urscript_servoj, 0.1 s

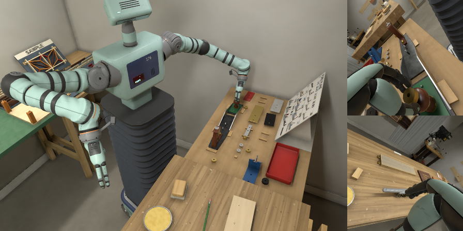R joints 30 114 -28 118 -122 73 -136, 397 -465 420, 0 0 -100, 87 -50 0, 81, tips 13 -10 103, 18 89 104, 3 90 105. L joints -9 66 -5 64 137 -85 -77, 264 565 86, -1 0 -100, -48 88 0, 30, tips 13 -18 104, 20 -61 105, 5 -61 105. Torso joints 432. Base. Camera 946 -677 1081, -55 54 -63, 72 69 -5
servoj([0.5214, 1.9834, -0.4832, 2.0546, -2.1215, 1.2759, -2.3821]) # right
rq_move(0) # right
set_thumb([0.013, -0.010, 0.103]) # right
set_index([0.018, 0.089, 0.104]) # right
set_middle([0.003, 0.090, 0.105]) # right
servoj([-0.1484, 1.1553, -0.0883, 1.1162, 2.3982, -1.4766, -1.3454]) # left
rq_move(159) # left
set_thumb([0.013, -0.018, 0.104]) # left
set_index([0.020, -0.061, 0.105]) # left
set_middle([0.005, -0.061, 0.105]) # left
set_torso([0.432])
set_base([0.000, 0.000, 0.0000])

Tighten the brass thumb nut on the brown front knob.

servoj([0.5215, 1.9815, -0.4822, 2.0541, -2.1239, 1.2785, -2.3830]) # right
servoj([-0.3745, 1.1825, -0.0160, 1.3397, 2.2753, -0.9859, -1.0914]) # left
rq_move(158) # left
set_middle([0.005, -0.060, 0.105]) # left
set_base([0.000, 0.000, 0.0002])
